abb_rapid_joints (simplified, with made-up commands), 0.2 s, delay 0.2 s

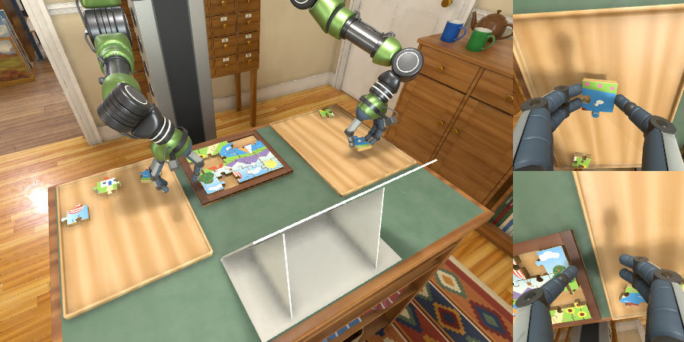R joints 6 8 80 40 -87 90, 507 -194 62, 0 0 -100, -14 -99 -1, 59, tips 0 -39 145, 12 38 147, -12 38 147. L joints 20 35 38 34 -94 58, 592 344 61, 0 1 -100, -14 -99 -1, 44, tips 0 31 145, 12 -30 146, -12 -30 146. Torso joints 759. Base. Camera 1061 -284 585, -64 36 -68, 48 88 2
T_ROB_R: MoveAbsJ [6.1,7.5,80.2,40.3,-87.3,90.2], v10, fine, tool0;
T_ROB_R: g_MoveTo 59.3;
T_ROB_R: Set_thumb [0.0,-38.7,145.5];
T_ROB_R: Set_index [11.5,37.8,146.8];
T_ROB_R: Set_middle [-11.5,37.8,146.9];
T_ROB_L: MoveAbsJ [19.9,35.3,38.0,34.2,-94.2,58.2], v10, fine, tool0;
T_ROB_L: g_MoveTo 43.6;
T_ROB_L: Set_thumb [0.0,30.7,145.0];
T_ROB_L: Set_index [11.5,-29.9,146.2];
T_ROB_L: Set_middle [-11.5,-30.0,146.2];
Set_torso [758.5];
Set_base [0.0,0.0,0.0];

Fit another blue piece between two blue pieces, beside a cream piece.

T_ROB_R: MoveAbsJ [16.4,1.8,87.8,38.6,-77.8,104.4], v300, fine, tool0;
T_ROB_R: g_MoveTo 59.4;
T_ROB_R: Set_thumb [0.0,-38.2,145.5];
T_ROB_R: Set_index [11.5,37.2,146.8];
T_ROB_R: Set_middle [-11.5,37.2,146.8];
T_ROB_L: MoveAbsJ [17.0,25.2,56.4,29.3,-103.3,46.8], v400, fine, tool0;
T_ROB_L: g_MoveTo 29.1;
T_ROB_L: Set_thumb [0.0,25.9,144.0];
T_ROB_L: Set_index [11.5,-25.4,145.4];
T_ROB_L: Set_middle [-11.5,-26.5,145.3];
